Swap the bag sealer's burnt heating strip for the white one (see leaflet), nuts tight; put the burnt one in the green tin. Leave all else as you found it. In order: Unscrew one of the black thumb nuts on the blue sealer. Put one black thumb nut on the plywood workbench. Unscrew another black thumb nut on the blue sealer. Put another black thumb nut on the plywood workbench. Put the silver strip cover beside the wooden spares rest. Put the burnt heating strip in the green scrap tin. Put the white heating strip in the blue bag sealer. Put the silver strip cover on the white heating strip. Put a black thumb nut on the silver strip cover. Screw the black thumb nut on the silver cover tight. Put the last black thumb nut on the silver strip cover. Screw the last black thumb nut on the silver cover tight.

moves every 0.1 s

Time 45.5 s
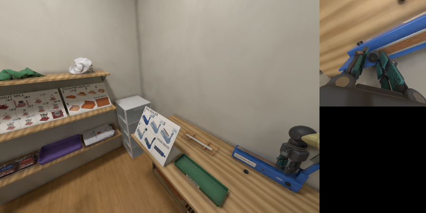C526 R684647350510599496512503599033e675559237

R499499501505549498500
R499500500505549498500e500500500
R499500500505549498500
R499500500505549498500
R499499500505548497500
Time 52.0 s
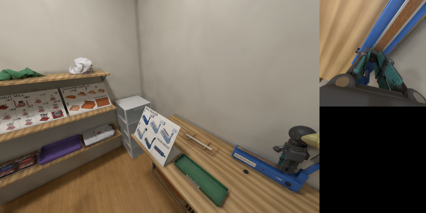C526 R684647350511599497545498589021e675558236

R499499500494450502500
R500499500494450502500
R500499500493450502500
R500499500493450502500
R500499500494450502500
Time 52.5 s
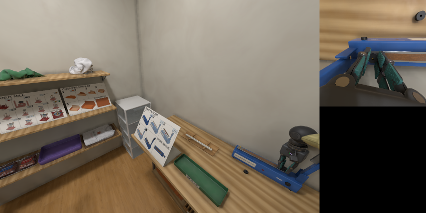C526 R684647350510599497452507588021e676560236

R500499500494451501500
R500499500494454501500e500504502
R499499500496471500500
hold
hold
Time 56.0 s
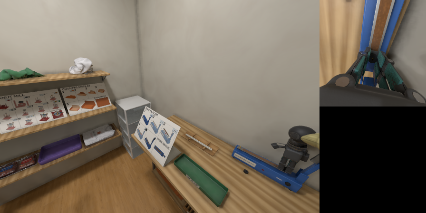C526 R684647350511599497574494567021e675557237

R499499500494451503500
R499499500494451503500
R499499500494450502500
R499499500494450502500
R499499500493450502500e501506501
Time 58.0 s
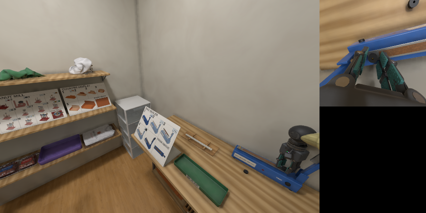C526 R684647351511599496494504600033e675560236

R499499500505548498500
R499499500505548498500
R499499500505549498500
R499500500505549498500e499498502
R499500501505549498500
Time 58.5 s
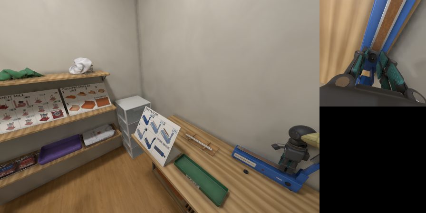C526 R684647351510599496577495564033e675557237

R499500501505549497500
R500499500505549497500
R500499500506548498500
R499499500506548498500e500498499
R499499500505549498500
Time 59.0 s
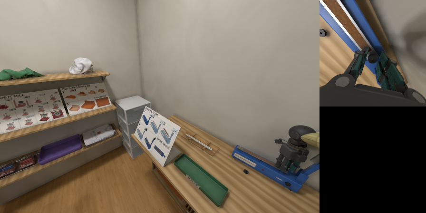C526 R684647351511599496596489476033e674555238

R500500500505546498484
R499500500503531498500
R499499500
R499499500498484501500
R499499500496461502500
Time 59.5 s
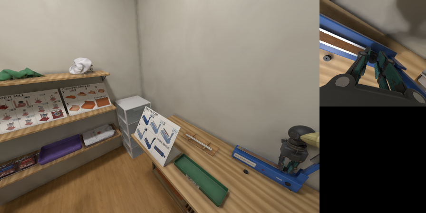C526 R684647351510599496581489443022e673554239

R499499500495451502492
R499498500495450502500
R499498500494450502500e502507498
R499498500494450502500
R499498500495451502500
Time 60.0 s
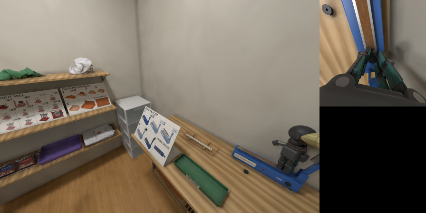C526 R684647351510599496594492534022e674557237

R499498500495451502500
R500498500494450502500
R500498500494450502500
R500499500494450502500
R500499500494450502500
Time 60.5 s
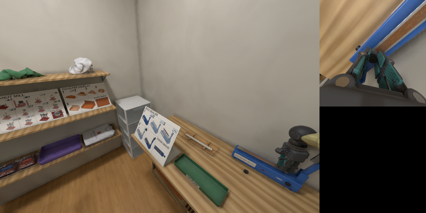C526 R684647351511599497526500596022e675559236

R500499500494451502504
R500499500494451502500
R500499500494450501500e501505501
R500499500493450501500
R500499500493450501500
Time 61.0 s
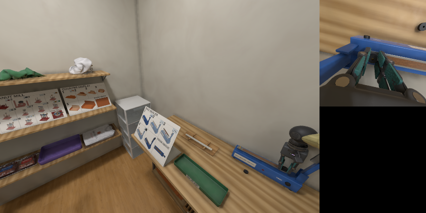C526 R684647350510599497437509577022e676561236

R500499500494454501500
R500499500496472501500
R500499500498490500500
hold
hold
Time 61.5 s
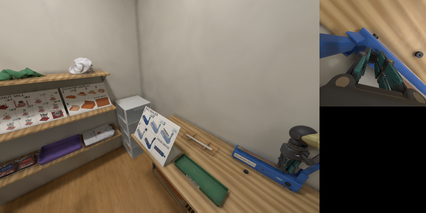C526 R684647350510599496409511541022e676561236

R500499500502522498511
R499499500504542497500
R499499500505549497500e500500500
R499499501505549498500
R500500500505549498500
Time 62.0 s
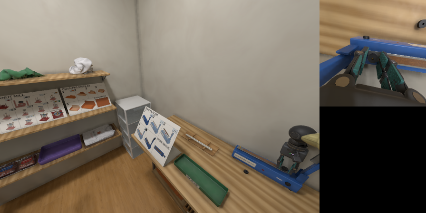C526 R684647350510599496457508590033e676561236

R499500500505549497500
R499499500505549497500
R499499500506549498500
R500499500506549498500
R500499500505549498500
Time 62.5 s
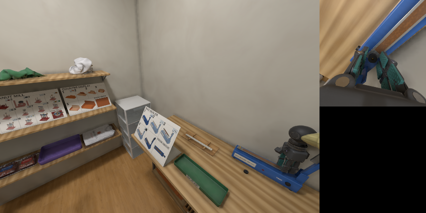C526 R684647350511599496548498588033e675558237

R499500501505548498500
R498500501505548498500e499498501
R499499500505549498500
R500499500505549498500
R500499501506549497500
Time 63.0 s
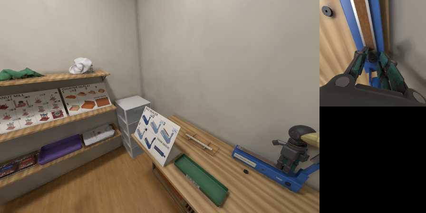C526 R684647351510599496599490513033e674556238

R499499500505549497500
R499499500505549498500e499497500
R500500500505546498484
R500500500504531498500
R499499500501511499500
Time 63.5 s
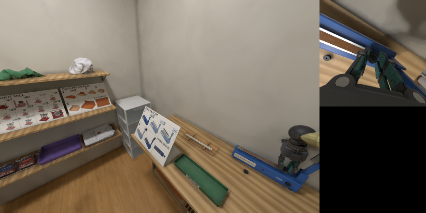C526 R684647351511599496576489435023e673554238

R499499500498483501500
R499499500496461502500
R499499500495452502492
R499499500494450502500
R499499500494450502500
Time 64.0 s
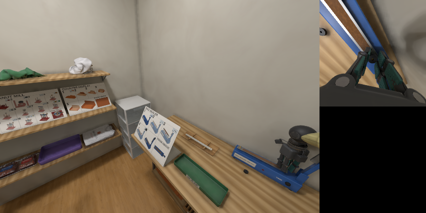C526 R684647351510599496599490496022e674555238

R499498500494450502500e502507499
R499498500495450502500
R499498500495451502500
R499498500495451502500
R499498500494450502500
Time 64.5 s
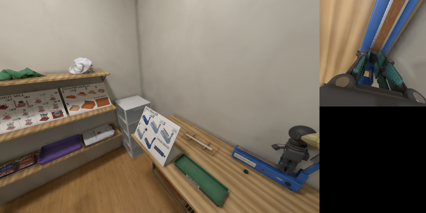C526 R684647351511599497561496579022e675558237

R500498500494450502500
R500498500494450502500
R500498500494451502500
R500498500494451502500
R500498500494450502500
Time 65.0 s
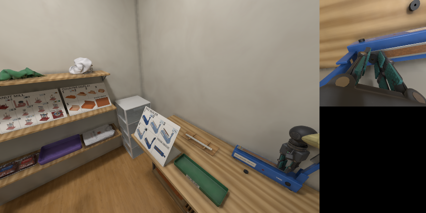C526 R684647350510599497470505595022e676560236

R500498500493450501500e501506501
R500498500493450501500
R500498500494454501500
R500498500496472500500
R500498500498490499500
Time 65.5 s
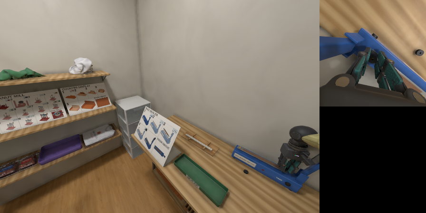C526 R684647350510599497410510543022e676562235

hold
hold
R500499500502522498511
R500499501504543497500
R500499501505549497500
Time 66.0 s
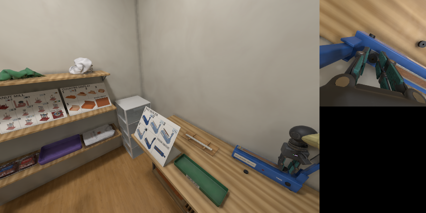C526 R685647351510599496427510568033e676561236

R499499500505549497500
R499499499505549498500
R499499500505549498500
R499500500505549498500e499498502
R499500500505549498500
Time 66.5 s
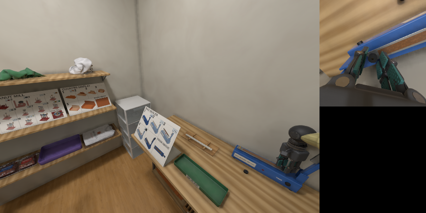C526 R684647351510599496512503599033e675559237

R499499500505549498500
R499499501505549498500
R499500500505548497500e500500500
R500500500505548497500
R500499500506549498500
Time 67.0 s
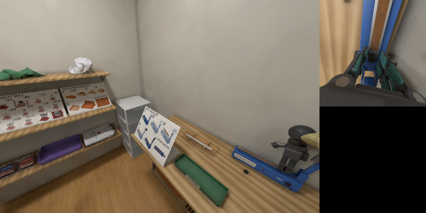C526 R684647351511599496587493549033e675558237

R499499501506549498500
R499499501505549498500
R499499500505549498500
R500499500505549498500
R500499500505546498484
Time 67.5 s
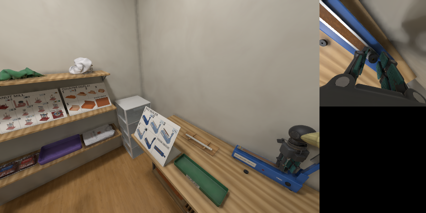C526 R684647351510599496590489457033e674555238

R499500500503531498500
R499500500501511499500
R499499501499483501500
R499499501496461502500
R499499500495451502493
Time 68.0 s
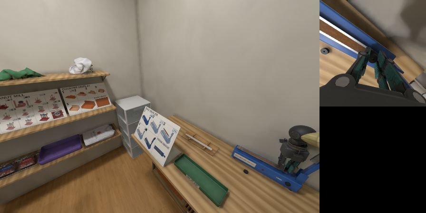C526 R684647351510599496590489458022e674554238

R499499500495449502500
R499499500494450502500e502507499
R499499501494450501500
R499499501495450502500
R499499501495450502500
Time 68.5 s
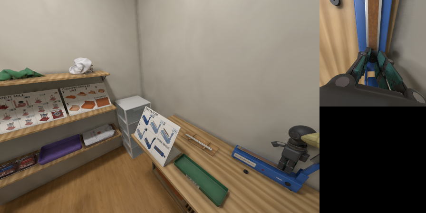C526 R684647351511599497586493551021e675557237

R499499501494451502500
R499499500494450502500
R499499500494450502500
R499499500494450502500
R499499500493451502500e501506501
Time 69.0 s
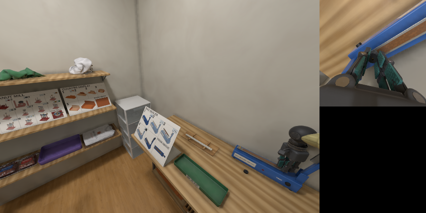C526 R684647350511599497508502600021e675559236

R499499500493451502500
R500499500493450502500
R500499500494450502500
R499499500494451502500
R499499500494454501500
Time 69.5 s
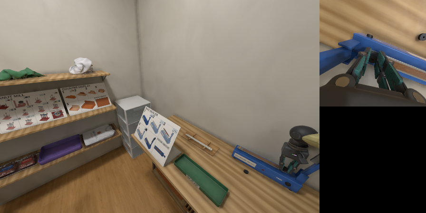C526 R684647350510599497424510564021e676561236

R499499500496471500500
hold
hold
hold
R499499500502521499511
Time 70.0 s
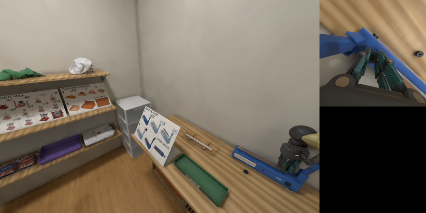C526 R684647350510599497410511542021e676561236

R499499500504542498500e500501500
R499499500505549497500
R500500500505550497500
R500499501505550498500
R499499500505549498500
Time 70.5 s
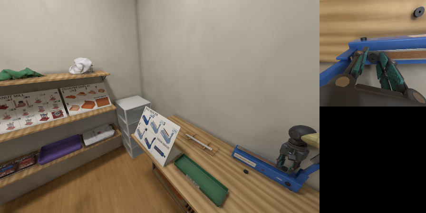C526 R684647351511599496476506597032e676560236

R499499500505550498500
R500499500506550498500
R500499501506549497500
R499499500505550498500
R498500500505550498500e500500500
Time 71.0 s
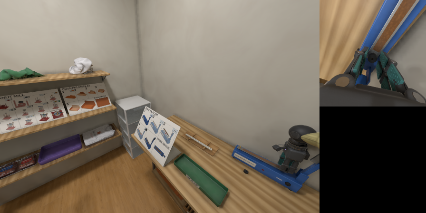C526 R684646351510599496566496575032e675557237

R499500500505549498500
R500500500505549498500
R500499501506550497500
R499499501505543497484
R499499500503526499500
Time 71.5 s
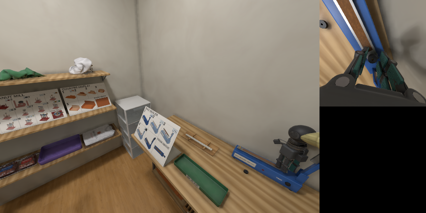C526 R684647351511599496599489493030e674556238

R500499500500503500500
R499499500497475501500
R499499500495456502500
R499499500495450502492
R500499500495449502500
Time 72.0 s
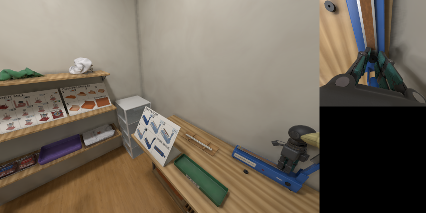C526 R684647351511599496591491540022e675557237

R500499500494449503500
R500499500494450502500
R500499500494450502500e502508499
R500499500494449502500
R500499500494449502500
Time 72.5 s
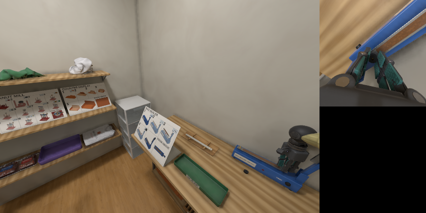C526 R684646350511599497518501598022e676560236

R500500500494450502500
R500500500493449502500
R500500500493449501500
R500500501494449501500
R500500500494450502500
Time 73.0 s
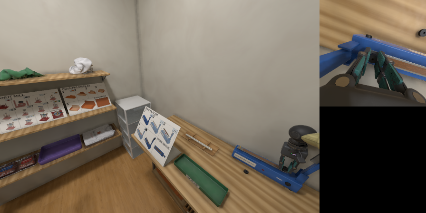C526 R684646350511599496429511569022e676561236

R500499500496463502500
R500496500498484501500
R500495500
hold
hold
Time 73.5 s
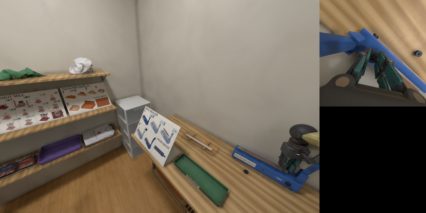C526 R685645350510599496410511542022e676560236

hold
R499493500
R498487499500502500500
R490485497501517500500
R480487495503532500500e500494495
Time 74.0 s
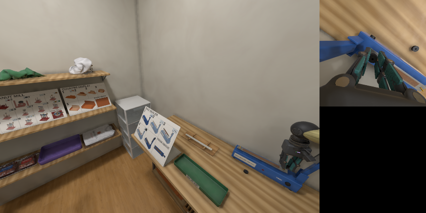C526 R682640350510599496419510558022e675558235

R468491491503535500500e501495492
R461496488502533501504
R461502489502536502500
R466509491502540502500
R473519493502542501500
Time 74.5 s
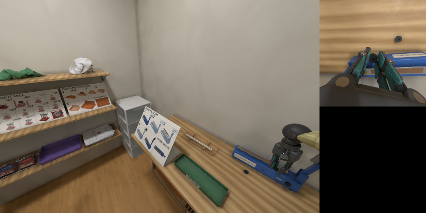C526 R663642344505600495477506597022e676556231

R479528494503542501500
R485536496503541502500
R491541497503539501500e503516502
R495538499503534501500e503517501
R498533499503528501500e503516500
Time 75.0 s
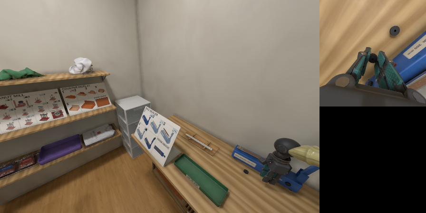C526 R657661343500600498546501589022e677562233

R499524500502521500500
R499517500501515500500
R499509500501508500500
R500502500501503500513
hold
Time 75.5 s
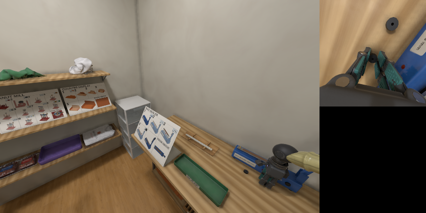C526 R657668343500600500563500578030e677565233

hold
hold
R499499500
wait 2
R499492500
R499483500
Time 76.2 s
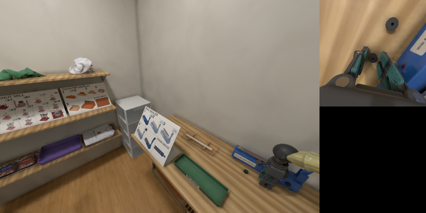C526 R657667343500600500563500578035e677565233

R500474500500501500500
R500468501500502500504
R501460505500503500500
R503456510499504500503
R506459519499505500500
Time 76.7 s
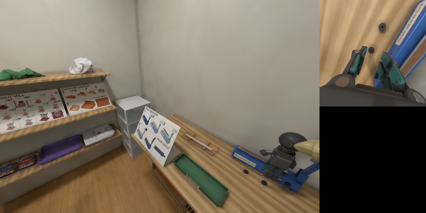C526 R658648345500600500566500575042e676557231

R508466529500506499500
R512479537500506499503
R514490542500505500504
R513499540500504500500
R510503534500503500500
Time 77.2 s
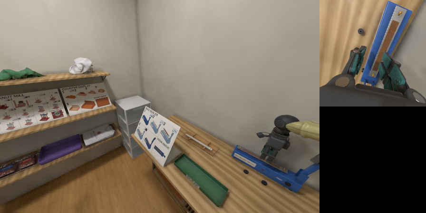C526 R664638364499600500573501568046e671554247

R507506523500502499500
R504508513501502499500
R501507506
hold
R499500501
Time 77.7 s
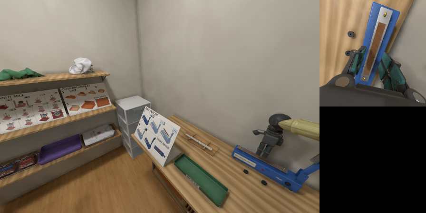C526 R667641371500600500575500566046e668556254

R500500500
R500500499
hold
hold
hold
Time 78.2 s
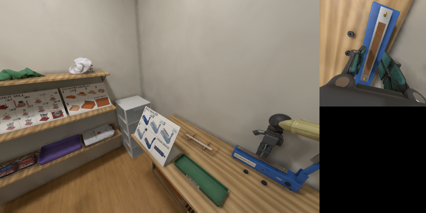C526 R667641371500600500575500566046e668556254

R499510500500500500497
R499521499
R500523499
R500517500e502511501
R499508500
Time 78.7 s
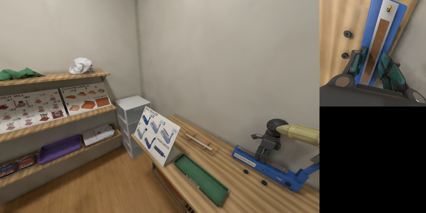C526 R667650371500600500575500566043e669560255

R499503500
hold
R499500500500500500481
hold
hold
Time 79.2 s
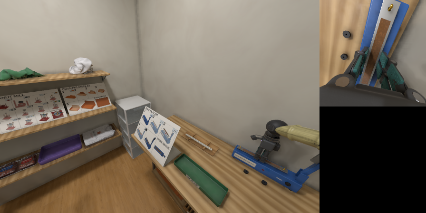C526 R667651371500600500575500566031e669561255

hold
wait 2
R500495500500500500490
R500489500
R499484500
R497482501
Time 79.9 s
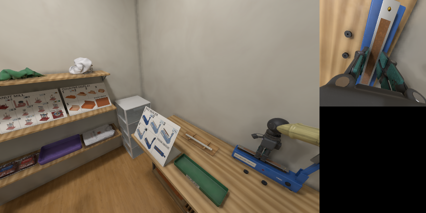C526 R667647371500600500575500566031e669559255

R488484510
R476487520
R466493528
R460496533
R458498534
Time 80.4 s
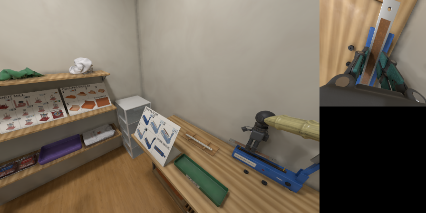C526 R653641383500600500575500566031e663556266

R459498534
R459499534
R459500534
R458501534
R458500534
